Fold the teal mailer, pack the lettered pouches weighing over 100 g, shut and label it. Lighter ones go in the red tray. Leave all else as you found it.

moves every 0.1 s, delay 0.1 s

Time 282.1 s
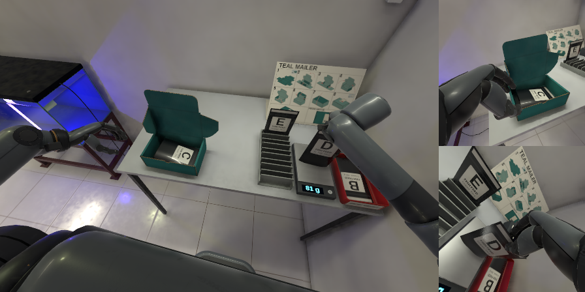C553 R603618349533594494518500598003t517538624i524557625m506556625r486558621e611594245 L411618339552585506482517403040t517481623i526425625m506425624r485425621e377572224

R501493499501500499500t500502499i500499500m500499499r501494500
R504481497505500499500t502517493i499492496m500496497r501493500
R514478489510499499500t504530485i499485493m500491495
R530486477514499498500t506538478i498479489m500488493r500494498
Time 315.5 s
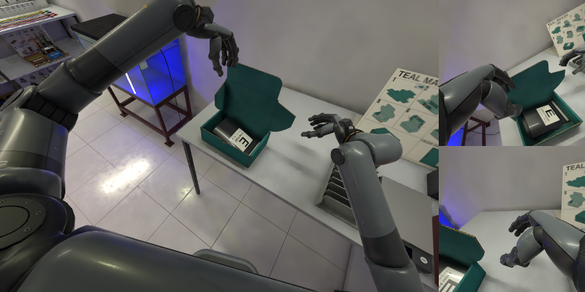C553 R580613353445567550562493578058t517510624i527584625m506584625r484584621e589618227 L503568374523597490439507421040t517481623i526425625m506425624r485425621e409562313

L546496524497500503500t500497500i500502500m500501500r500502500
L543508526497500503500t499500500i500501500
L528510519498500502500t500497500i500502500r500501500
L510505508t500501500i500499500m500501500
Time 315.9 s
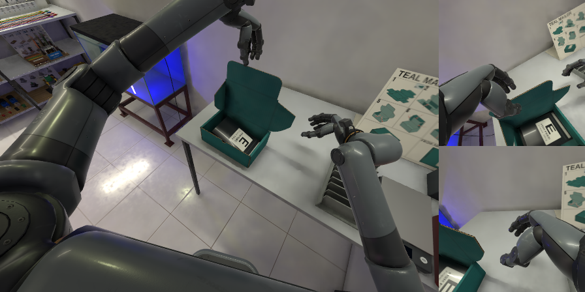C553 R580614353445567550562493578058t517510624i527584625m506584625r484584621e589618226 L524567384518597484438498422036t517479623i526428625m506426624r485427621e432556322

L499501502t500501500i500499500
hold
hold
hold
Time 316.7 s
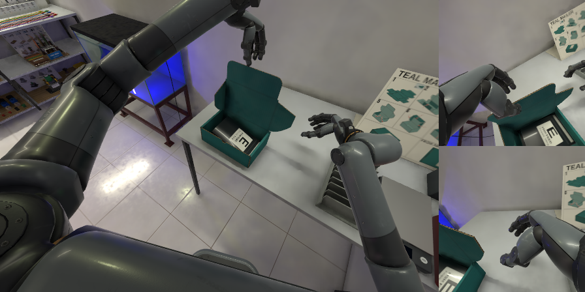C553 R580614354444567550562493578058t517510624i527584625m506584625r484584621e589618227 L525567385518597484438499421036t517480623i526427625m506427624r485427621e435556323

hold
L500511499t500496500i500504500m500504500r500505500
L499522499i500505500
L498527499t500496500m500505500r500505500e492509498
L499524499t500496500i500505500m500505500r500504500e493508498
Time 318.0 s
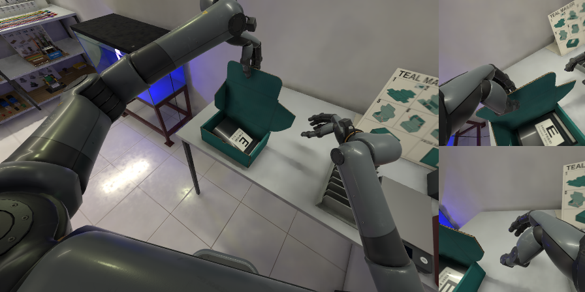C553 R580614354444567550562493578058t517510624i527584625m506584625r484584621e589618227 L525579385518597484438499421016t517470623i525438624m506438624r486438621e433561322

Lt500497500i500504500m500505500r500505500
Lt500497500i500505500m500505500r500506500
Lt500497500i500505500m500505500r500506500
Lt500497500i500505500m500505500
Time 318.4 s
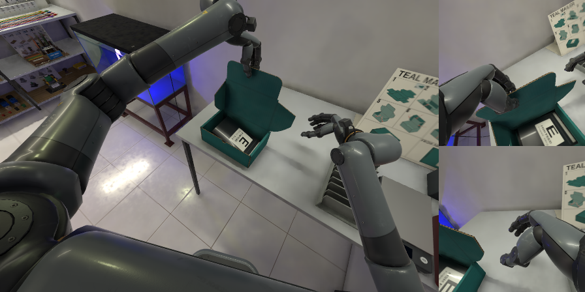C553 R580614354444567550562493578058t517510624i527584625m506584625r484584621e589618227 L525579385518597484438499421007t517466623i524443625m506444625r487445621e432561322

Lt500496500i500505500m500503500
Lt500499500i500501500m500501500r500503500
Lt501484494i499508496m500504497r500504499
Lt504471487i499515492m500508495r500506497
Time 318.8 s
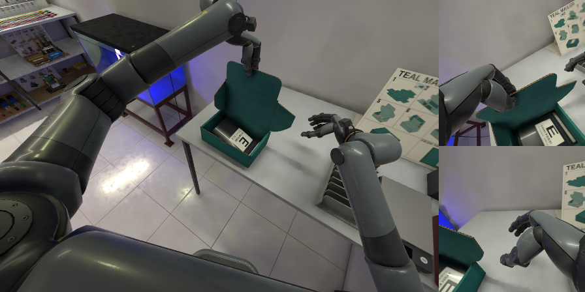C553 R580614354444567550562493578058t517510624i527584625m506584625r484584621e589618227 L525578385518597484438499421001t517465624i524447625m506448625r487448622e433561322

Lt505464481i498519490m500511494r501507496
hold
Li498519490m500511494
hold
hold
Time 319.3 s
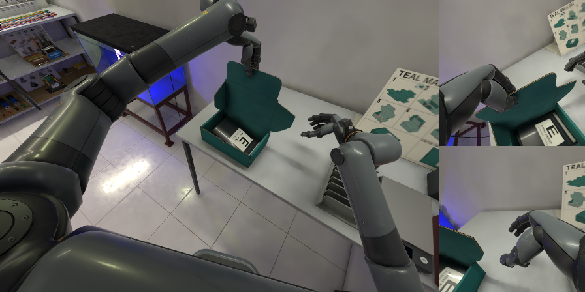C553 R580614354444567550562493578058t517510624i527584625m506584625r484584621e589618227 L525579385518597484438499422000t517462623i524449624m506449624r487449621e432561322

hold
hold
L498498499
hold
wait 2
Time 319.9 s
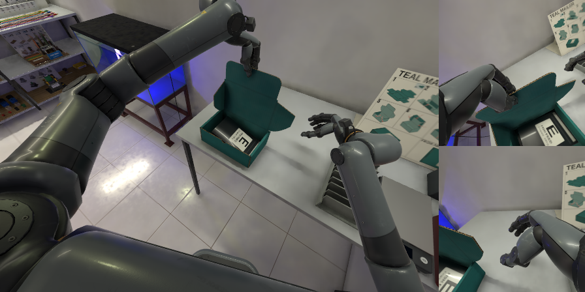C553 R580614354444567550562493578058t517510624i527584625m506584625r484584621e589618227 L525579385518597484438499421000t517462623i524449624m506449624r487449621e432561322

L494499491506499496500
L487500483513499491500
L484501480515500488500
L487502483515500487500
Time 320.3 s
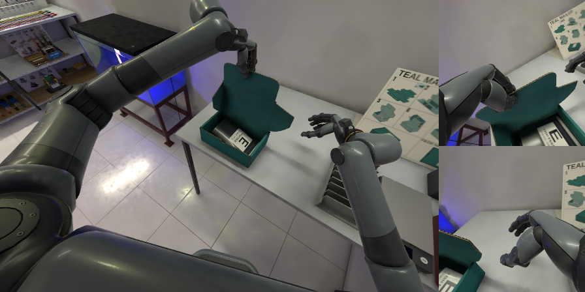C553 R580614354444567550562493578058t517510624i527584625m506584625r484584621e588618226 L522579382525597493439510421000t517462622i524449624m506449624r487449621e423565319

L491504487515500488500
L494506490515500489500
L496507493515500488500
L497509494515500488500
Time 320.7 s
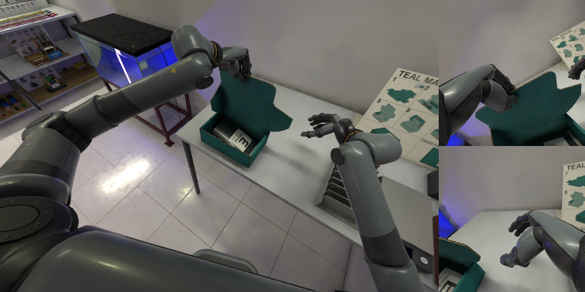C553 R580614354444567550562493578058t517510624i527584625m506584625r484584621e589618227 L518579376544588518444542428000t517461622i524448624m506449624r487450621e410575310

L498511495515500488500
L501513498514500489500
L507516507512500490500t506468483i498522489m500512494
L515520517509500492500
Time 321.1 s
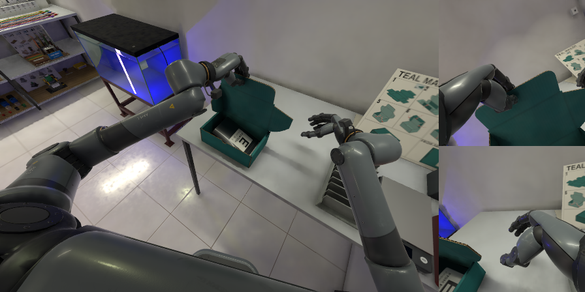C553 R580613354445567550562493578058t517510624i527584625m506584625r484584621e589618227 L518580376558573536454566441000t517460622i524446625m506448624r487449621e407589300

L524528529508500493500t505468483m500512494r500505498
L532538538507500494500
L533547538509499493500
L529547531511500490500
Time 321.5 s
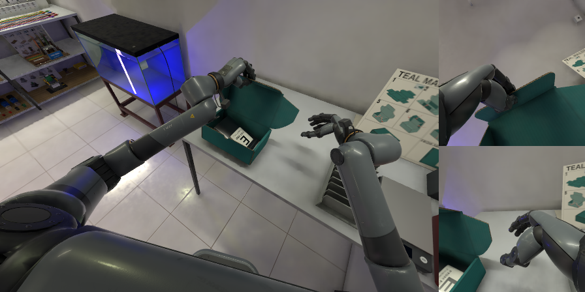C553 R580614354445567550562493578058t517510624i527584625m506584625r484584621e589618227 L527588388566560546461579452000t517461622i524448624m506448625r487448621e420601299

L518541516512500489500t506466481i498520490m500512494
L507530504512500489500
L500513497506499494500
R499500501 L495496493498499500500
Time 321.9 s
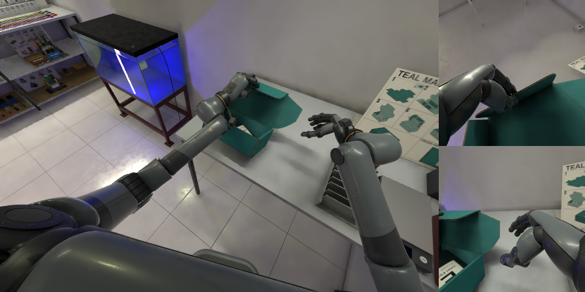C553 R580614354444567550562493578058t517510624i527584625m506584625r484584621e589618227 L532599394574539555475592469000t516462623i524449624m506447625r487447622e439613292

L488482485494499503500
L481474476494499504500t507464480i499518491
L474477467497500502500
L471484464500500499500
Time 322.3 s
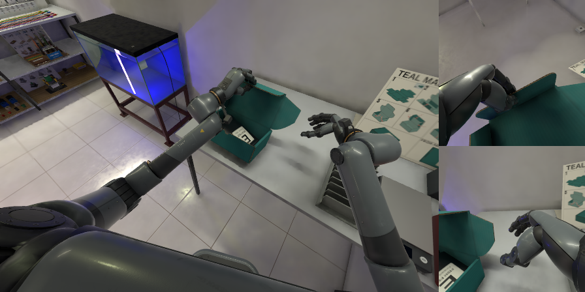C553 R580614354444567550562493578058t517510624i527584625m506584625r484584621e589618227 L526590386572544554472589465000t516461622i524448624m506448625r487448622e431613289

L481493477
hold
R501501500 L502503502
R501501500 L502503502
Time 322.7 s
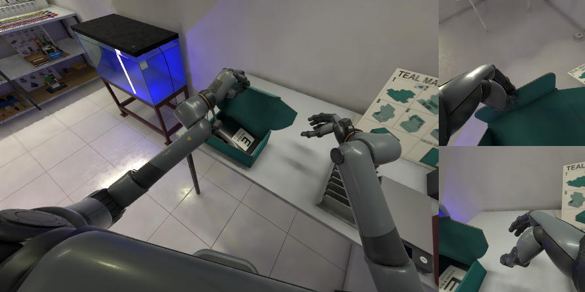C553 R580613354444567550562493578058t517510624i527584625m506584625r484584621e589618227 L519586378572542555473590466000t517461622i524448624m506448625r487449621e422615282

hold
R500500504500499500500
R503502523500498500500
R503504542500496500500
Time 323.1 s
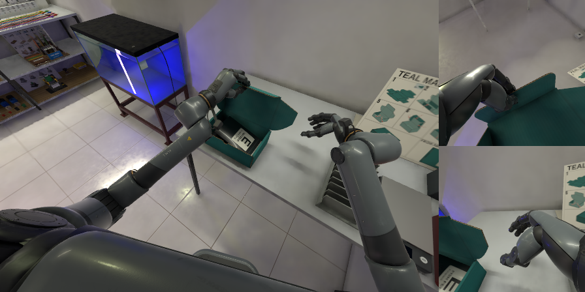C553 R580614354444567549561493579058t517510624i527584625m506584625r484584621e589618228 L519586378572543555473590466000t517461622i524448624m506448625r487449621e422615282

R494504542501496502500
R485502531501498504500
R479501519502499507500e491500516
R479500510503499509500
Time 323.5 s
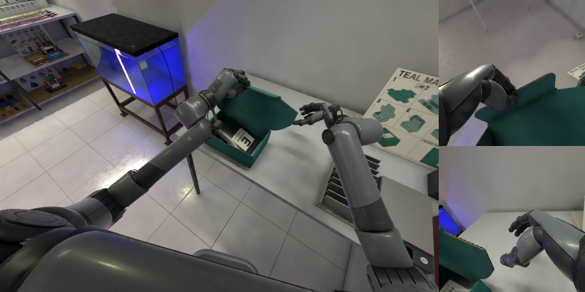C553 R577615371439564547557495582058t517510624i527584625m506584625r484584621e589615241 L519587378572543555473590466000t517461622i524448624m506448625r487449621e422615281

R482502497505500512500
R483501486506499516500
R478499480506494515500
R472497481506488512500
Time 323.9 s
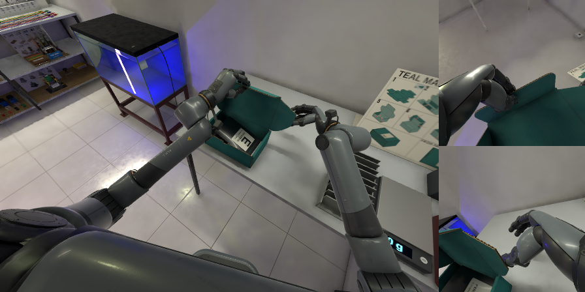C553 R568615368427547549556500583057t517510624i527584625m506584625r484584621e584618239 L519587378572543555473590466000t517461622i524448624m506448625r487449621e422615282

R468498489505485510500
R468499499504485510500t501499500i500499500m500499500r500499500
R470499506504487509500 Lr501509496
R474500509503491508500t502500500i500498500m500497500r500497500
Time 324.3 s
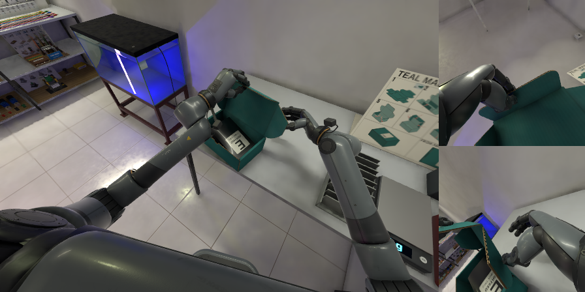C553 R555614365412532535537500593054t515513623i527583625m506583625r484584621e587617236 L519587378572543554473590466000t516461622i524448624m506447626r487446623e422615282

R479500508502496506500t502502500i500499500m500499500r500497500 Lr501512494
R484500506501501504500t503509499i500495499m500497499r500495500
R488501505501505503500t503508499i500494499m500497499
R490501504501508502500t502508499i500493499m500495499r500495500
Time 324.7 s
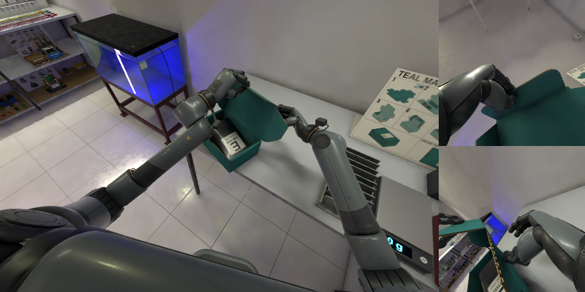C553 R547613368408523532533500594042t516521622i527580624m506581624r485579621e585617240 L519587377573543554473590466000t516460622i524448624m506447626r487444624e421614282

R492501503500508502500t501506500i500494500m500495500
R493501503500508502500t501506500i500494500m500495500r500495500
R493502504501508501500t502505500i500494500m500495500
R494501504501508501500t501506499i500494499m500494500r500494500 Lt509466481i499517492m500514492r501514493
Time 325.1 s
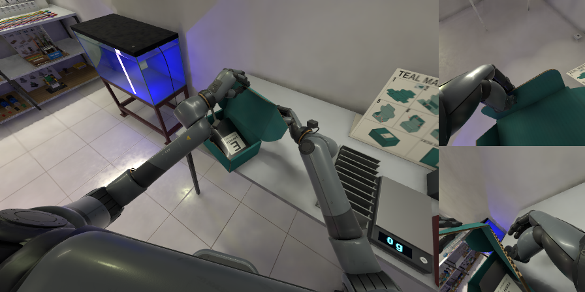C553 R545614369412520542543500590025t517531622i526572624m506574624r485574621e578621239 L519587377573543553472590466000t516460622i524448624m506447626r487444624e421614282

R496501504500507502500t501507499i499493499m500494500e481506497
R497502503500507501500t501506498i500494499m500494499r500495500e484505497
R498502503500507501500t501507498i500494499m500495499
R498501502500506501500t501506498i500494499m500495499r500495500e485504498
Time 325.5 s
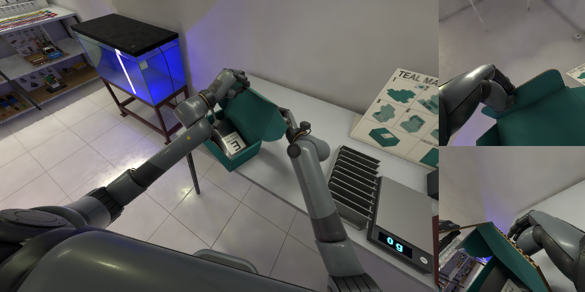C553 R543614371415518550551500586011t517539620i525565623m506568624r485569621e570623238 L519587377573543553472590466000t516460622i524448624m506447626r487444623e421614282

R497501502500505500500t501506499i500495499m500496500
R497501502500505500500t501505499i500495499m500496500r500495500e489502499
R497501502500505500500t501505498i500495499m500496499e489502499
R497501502500504499500t501505498i500495499m500496499r500496500e488502499
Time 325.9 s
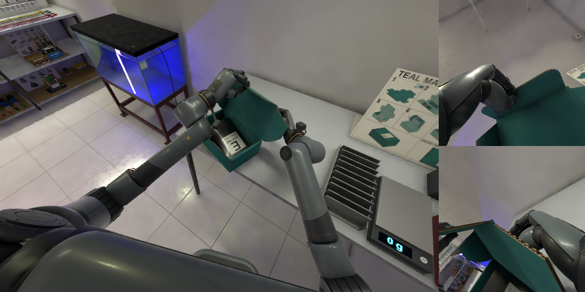C553 R543614372419517556556500583000t518547618i525559622m506562623r486564621e566624237 L519587377573543553472590466000t516460622i524448624m506447626r487445623e421614282

R497501501500504499500t500499501i500498500m500498500r500496500e487502499
R498501501500504500500t500491504i500502502m500501502e488502499
R498501501500503500500t499489505i500504502m500503502e490502499
R498500501t500496502i500499500m500500501e492501500
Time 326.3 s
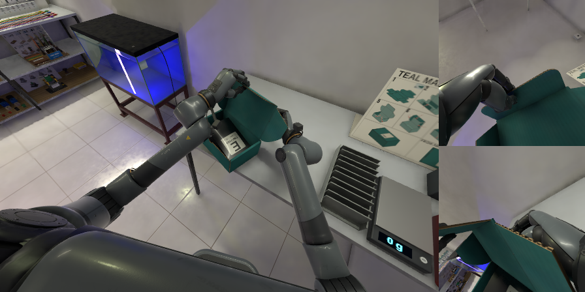C553 R543614372421517559560500580000t517544620i525559624m506560623r486559621e564625237 L519587377573543553472590466000t516460622i524448624m506447626r487445623e421614282

Rt502512495i499491497m500495498e493501500
Rt503519492i499487496m500492498 Lt509466481i499516492r501515492
R499500500499501499500t502509496i499494498m500496499r500501500e501500500
R500500500499499499500t501493502i500501500m500503501r500503500e510498501
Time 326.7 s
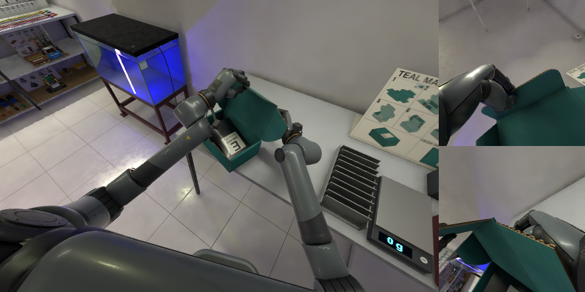C553 R542614372421517560560500580000t517548619i524557623m506556623r486559621e563625237 L519587378573543553472590466000t516460622i524448624m506447626r487445623e421614282

R501500500500498499500t500483504i501506501m500507501r500505500e514497501
R501499500500498500500t500484504i500505501m500505501r500502500e515497501
R502499499500498500500t500479503i501508501m500507501r500505500e514497501
R502499498500498500500t500485502i500503501m500502501r500502500e512497500
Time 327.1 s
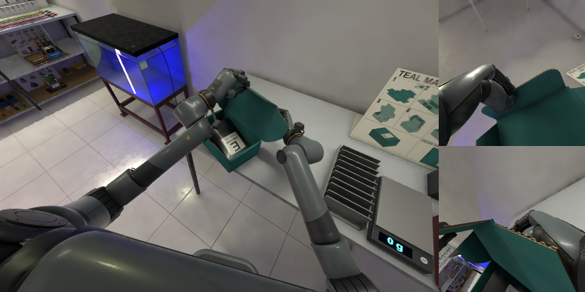C553 R542614372419517556557500582009t516536623i525562624m506562624r486562621e569624237 L519586377573543553472590466000t516460622i524448624m506447626r487445623e421614282

R502499498500498499500t501483501i501506501m500506501r499506500e512496500
R502498498499498499500i500502500m500502500r500502500 Lt509466481i499515493m500514491
R502498498499497499500t502486500i501506500m500506500r499506500
R502499497499496499500t502490500i500502500m500502500r500502500
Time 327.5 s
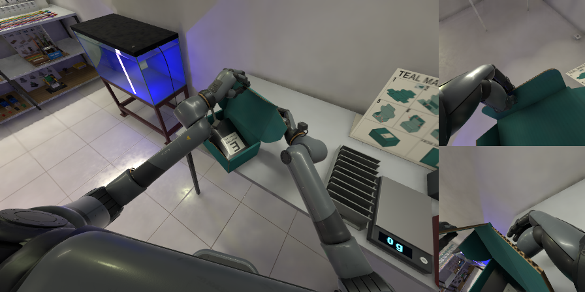C553 R543614371417517553554500584027t516524623i525567625m506567625r486567621e576622237 L519587377573543553472590466000t516460622i524448624m506447626r487444623e421614282

R502498495499496499500t502486500i501506500m500506500r499506500
R502498495499497498500t501490500i500502500m500503500r500503500
R503498495499496498500t501486499i501506500m500506500r499506500
R504498494499496499500t501489500i500503500m500503500r500503500
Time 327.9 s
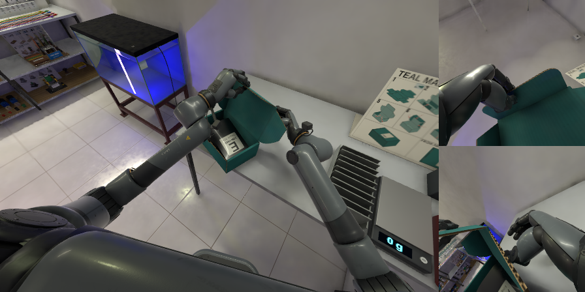C553 R544614370414520548549500587037t517519623i526572625m506573625r485573621e583619238 L519587377573543553472590466000t516460622i524448624m506446626r487444623e421614282

R506498494499497498500t502485499i501506500m500506500r499505500
R508498494499498497500t502486500m500505500r500504500 Li499514493r501517491
R510498493499499497500t502485499i501505500m500506500r499505500
R513498492498500497500t501484499i501506500m500506500r499506500
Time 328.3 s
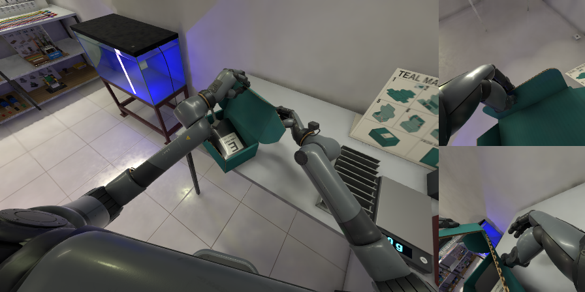C553 R547614367413523544545500589051t517511623i526578625m506579625r485579621e590615237 L519587377573543553472590466000t516460622i524448624m506446626r487444623e421614283

R516498492498500497500
R517498492498500497500
R512499495t501494500
Rt501497500
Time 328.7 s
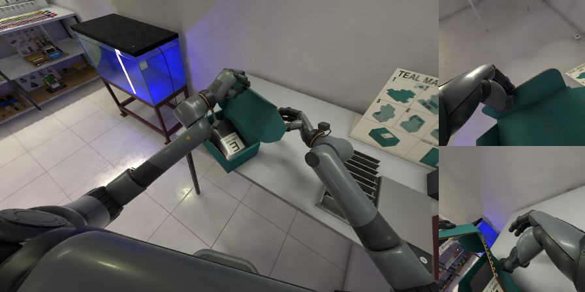C553 R553613364414527543545500589066t517501622i527584625m506584625r484584621e596612234 L519587377573543553472590466000t516460622i524448624m506446626r487444623e421614283

R500500500t501499500
Rt501500500
Rt500501501 Lt510467481i499514494
Rt500502501
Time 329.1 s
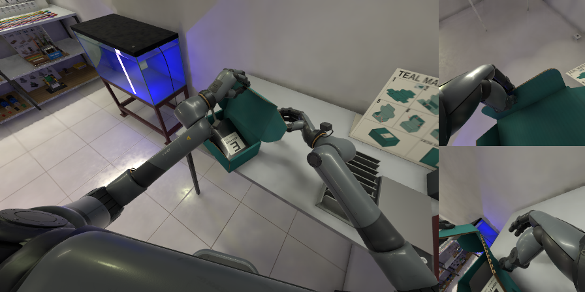C553 R554613364414528543545500589065t518503623i527584625m506584625r484584621e597611233 L519587377573543554472590466000t517460622i524448624m506446626r487444623e421614283

R501501498500501500500t500503500 Lt507474488i499510496m500511494r501510496
R510506489500504500500t500503500 Lt502491497i500504499m500504498r500504498
R517513479500507500500t500502500 Lt500501500i500500499m500499500r500499500
R515516475500509500500t500501500 Lt500501500i500499500m500499500r500499500
